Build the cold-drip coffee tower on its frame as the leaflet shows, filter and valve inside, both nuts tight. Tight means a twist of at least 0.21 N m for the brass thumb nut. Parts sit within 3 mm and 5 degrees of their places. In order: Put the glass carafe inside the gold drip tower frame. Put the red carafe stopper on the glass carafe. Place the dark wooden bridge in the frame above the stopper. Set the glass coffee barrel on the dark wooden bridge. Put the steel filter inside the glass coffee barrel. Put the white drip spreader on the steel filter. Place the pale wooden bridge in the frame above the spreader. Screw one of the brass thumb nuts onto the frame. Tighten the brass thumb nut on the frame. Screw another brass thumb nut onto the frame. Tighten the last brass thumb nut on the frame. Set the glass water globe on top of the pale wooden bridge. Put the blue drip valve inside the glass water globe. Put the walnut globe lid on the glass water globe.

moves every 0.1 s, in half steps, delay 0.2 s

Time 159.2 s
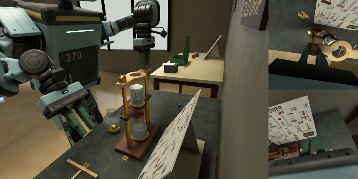C523 R465563328555577467449500414018e360524327 L510547417499600500437500422028e523487493

L497500501500612500500
L497500501500610500500
L497500501497610501500
L497500501497610501500e502506501
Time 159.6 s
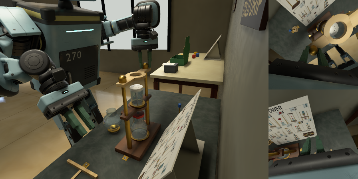C523 R465563328555577467449500414018e360524327 L510547417499600500400499494028e523490493

L497500501500610500500
L497500501500612500500
L496500500498612499500
L496500500498610499500
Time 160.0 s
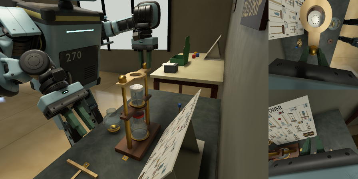C523 R465564328555577467449500414018e360524327 L510547417499600500428499570028e523492493

L496500500498610499500
L496500500499610502500
L497500501499610502500e500504500
L497500501498610499500
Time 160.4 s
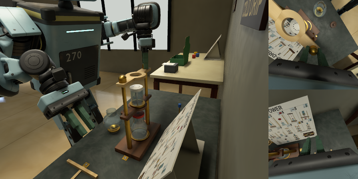C523 R465563328555577467449500414018e360524327 L510547417499600500503500600028e524495493

L497500501498610499500
L497500501499610502500
L497500501499610502500
L497500501500594500510
